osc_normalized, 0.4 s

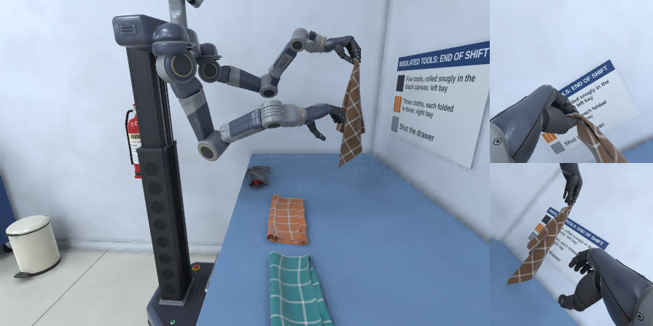R 570 -150 1122, 61 35 -71, 61 36 71, 60, tips 15 10 124, 21 84 125, 4 84 125, -13 85 122, -27 87 110. L 698 63 1343, 61 -13 -78, -79 0 -61, 0, tips 14 -40 125, 22 -51 126, 4 -48 125, -13 -47 121, -28 -48 109. Base. Camera 394 -1040 1282, -12 95 -30, 99 11 -4

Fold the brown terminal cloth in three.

[0.001, 0.002, 0.000, 0.000, 0.000, 0.000, -0.24, 0.000, 0.000, 0.000, 0.000, 0.000, 0.000, 0.000, 0.000, 0.000, 0.000, 0.000, 0.000, 0.000, 0.000, 0.000, 0.001, 0.003, -0.001, 0.000, 0.000, 0.000, 1.00, 0.000, 0.000, 0.000, 0.000, 0.000, 0.000, 0.000, 0.000, 0.000, 0.000, 0.000, 0.000, 0.000, 0.000, 0.000, 0.010, 0.531, 0.002]
